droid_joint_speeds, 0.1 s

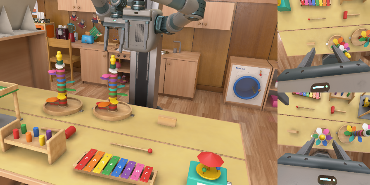R joints 134 0 -121 98 -62 57 78, 575 80 372, 27 2 -96, 7 -100 0, 80. L joints 110 36 -91 79 104 -103 -125, 673 262 427, 0 0 -100, 18 -98 0, 76. Torso joints 521. Base. Camera 1710 724 639, -86 -36 -37, -40 91 4

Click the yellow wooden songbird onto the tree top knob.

[-0.21, 0.13, 0.00, -0.64, 0.04, 0.32, -0.63, 0.37, 0.00, 0.01, 0.00, 0.00, 0.00, 0.00, 0.00, 0.40, 0.000, 0.000, 0.000, 0.00]
